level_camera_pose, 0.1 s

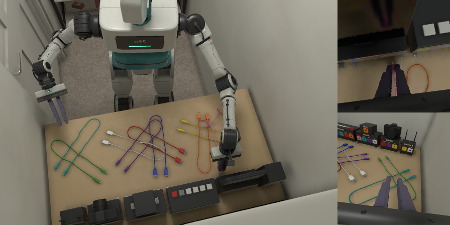R -413 1307 467, 33 50 -80, -92 0 -39, 18. L 326 1386 282, 6 96 -29, -98 0 -21, 11. Base. Camera 2255, 5 93 37, 100 -5 0
R397827367533550420408500461018 L582847320506596471402500479011 B500500500

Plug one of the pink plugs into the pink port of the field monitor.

L582846321506596471402500480000
